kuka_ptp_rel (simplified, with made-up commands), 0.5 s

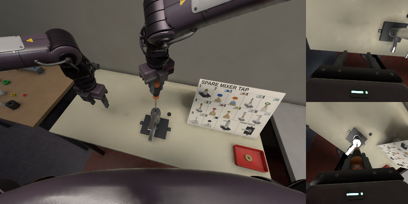R joints 144 4 -132 104 -43 44 -22, 445 -12 372, 0 -1 -100, 51 -86 1, 29. L joints 120 52 -123 114 -75 12 -46, 441 248 272, 0 0 -100, -25 -97 0, 60. Torso joints 855. Base. Head 0 55. Camera 128 2 735, 57 0 -82, 0 -100 0

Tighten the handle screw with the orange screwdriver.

R: PTP_REL {A1 0.60, A2 0.10, A3 -0.42, A4 0.48, A5 0.96, A6 0.13, A7 -63.31}
R: GRIP(0.0)
L: PTP_REL {A1 0.12, A2 0.10, A3 0.03, A4 0.09, A5 -0.10, A6 0.06, A7 -0.02}
